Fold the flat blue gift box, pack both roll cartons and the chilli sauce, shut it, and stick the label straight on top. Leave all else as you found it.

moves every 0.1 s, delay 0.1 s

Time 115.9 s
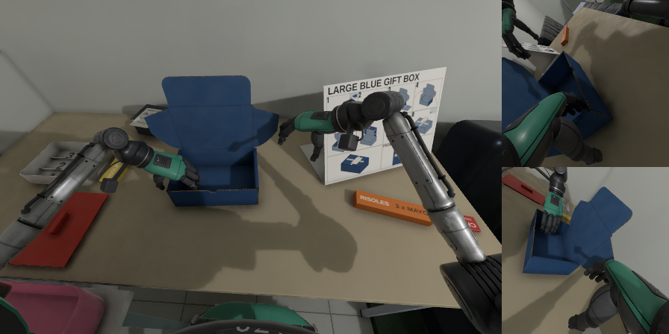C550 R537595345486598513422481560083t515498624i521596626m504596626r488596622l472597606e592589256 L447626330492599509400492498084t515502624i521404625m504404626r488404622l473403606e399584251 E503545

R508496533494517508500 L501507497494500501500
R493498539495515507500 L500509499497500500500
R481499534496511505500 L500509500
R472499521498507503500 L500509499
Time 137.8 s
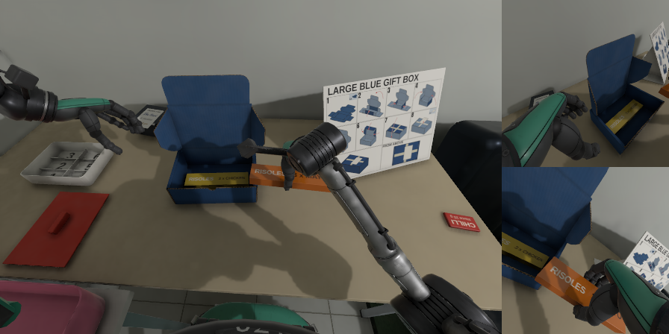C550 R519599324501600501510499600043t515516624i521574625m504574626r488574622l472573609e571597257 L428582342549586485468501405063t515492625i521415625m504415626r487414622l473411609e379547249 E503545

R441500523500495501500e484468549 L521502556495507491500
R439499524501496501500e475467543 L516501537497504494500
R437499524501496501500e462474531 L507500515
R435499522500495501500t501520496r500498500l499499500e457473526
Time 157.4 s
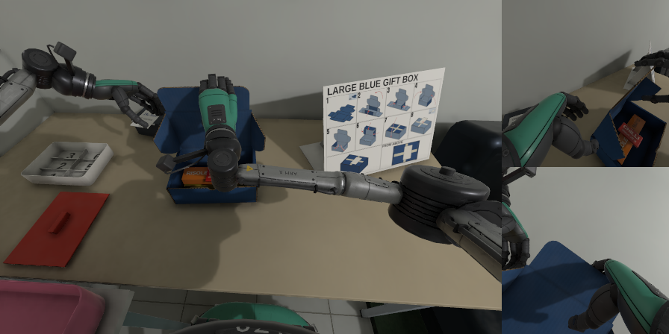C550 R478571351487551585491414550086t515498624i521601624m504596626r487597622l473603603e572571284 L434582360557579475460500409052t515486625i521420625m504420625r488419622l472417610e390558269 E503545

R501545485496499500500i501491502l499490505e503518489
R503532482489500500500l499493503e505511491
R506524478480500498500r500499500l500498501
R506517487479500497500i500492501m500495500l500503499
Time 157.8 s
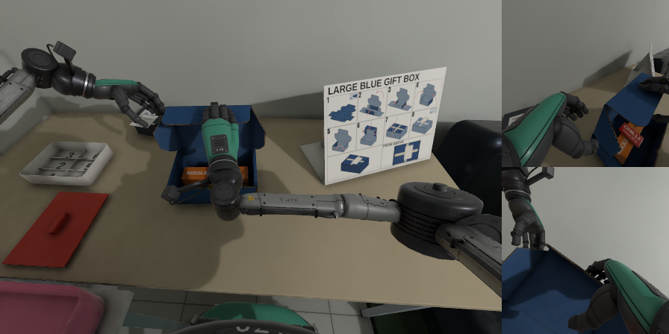C550 R479585342487559580490419558087t515498624i522599625m504601625r488598621l472592608e574575279 L434582360557579475460500409052t515486625i521420625m504420625r488419622l472417610e390557267 E503545

R504514499482500497500i499492501m499492500l500504498
R501510504489500498500m499489501
Ri499499500m500490501l500502499
R500503501i500504500m500491501
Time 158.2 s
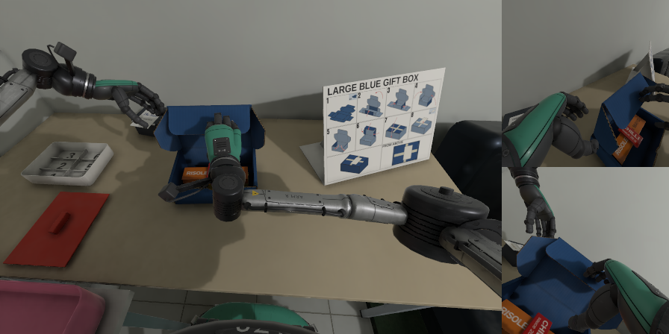C550 R480589340489573568488431572081t515498624i521590626m504598625r487596621l472594608e574575279 L434582360557579475460500409052t515486625i521420625m504420625r488419622l472417610e390557268 E503545

Ri500505499
Rl500503499
hold
Ri500501500
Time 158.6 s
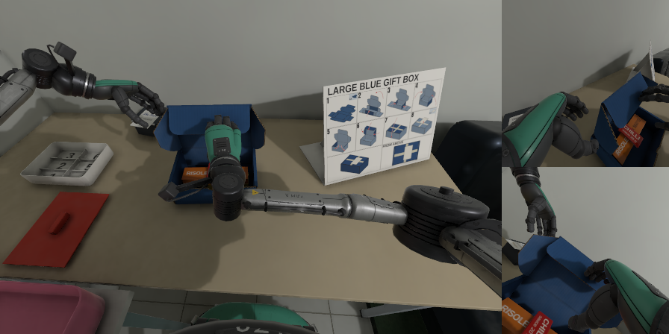C550 R480589340489573567488432572081t515498624i521595625m504593625r487596621l472596607e574575279 L434582360557579475460500409052t515486625i521420625m504420625r488419622l472417610e390557268 E503545

Rm500499500
L501500501
Rm500500501
Rm500500501 L501501501
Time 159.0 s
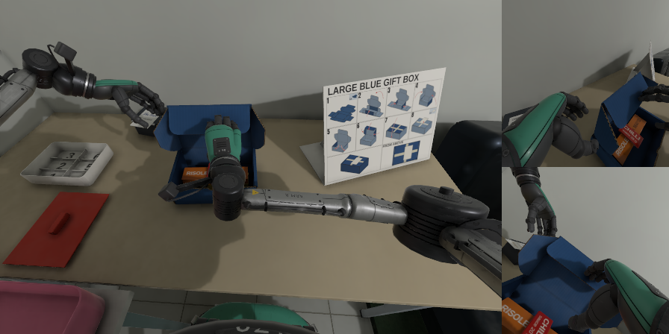C550 R480589340489573567488432572082t515498624i521596625m504594625r487596621l472597606e574575279 L434582360557579475460500409052t515486625i521420625m504420625r488419622l472417610e391557268 E503545

Rm500500501
hold
R500501501t500502500i500499500r500499500
R507487500493498500500t500508500i500493500m500494500r500494500l500496502
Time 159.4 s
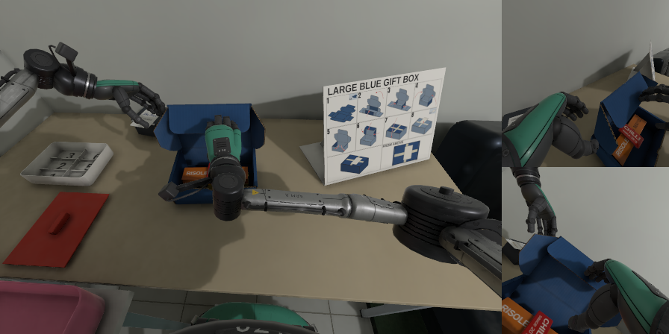C550 R480589340489573567488432572083t515498624i521596625m504595626r488596621l472597606e574575279 L434582360557579475460500409052t515486625i521420625m504420625r488419622l472417610e391558268 E503545

R519465498483494501500t500513500i500488500m500489499r500488500l500491503e524478507
R530450498476491503500t500513500i500488500m500489499r500488500l500490503e536468506
R535450500473489505500t500505500i500495500m500494500r500494500l500492501e537467502
R538465507473487508500t500504500i500495500m500495500r500495500l500494500e541475492
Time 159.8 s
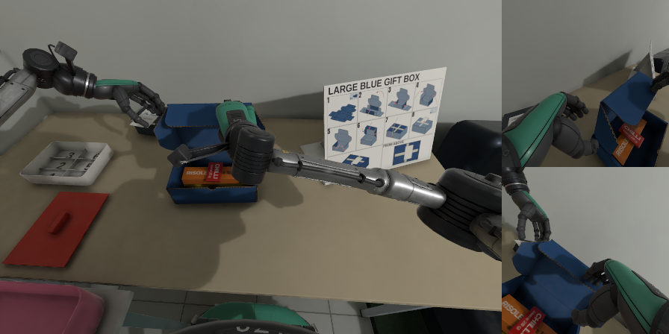C550 R490573338480589542481454587058t515511624i521583625m504584625r488584621l473587609e586565281 L434582360557579475460500409052t515486625i521420625m504420625r488419622l472417610e391557268 E503545

R542485516473486513500t500501500i500499500m500500501
R545499523474486516500t500506500i500496500m500499500
R546504526474486518500t500509500i500495500m500498500
R543509531475487518500t500510500m500496500
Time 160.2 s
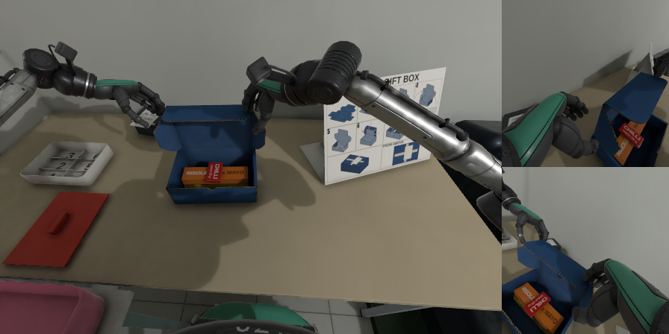C550 R507571344458591502468483593051t515516624i521580625m504583625r488581622l473583609e601560274 L434582360557579475460500409052t515486625i521420625m504420625r488419622l472417610e390558268 E503545

R538514538477487517500t500498500i500501500m500497500
R520521542483488513500i500502500 L503500500500504500500
R497528542491490507500 L508500499500510500500
R478526530497489502500i500501500 L514501499500512500500
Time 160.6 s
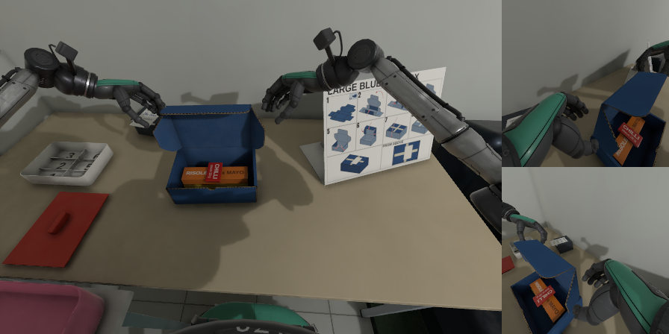C550 R515578359445579472454499589050t515515624i521580625m504580625r488581622l473583609e592562279 L436582360555579472454500411052t515486625i521420625m504420625r488419622l472417610e392558270 E503545

R468517511500486500500 L520502498500510500500
R466507498502488499500 L525503496500507501500
R469504492 L528502494
R477507485506499500500 L523506487506501500500
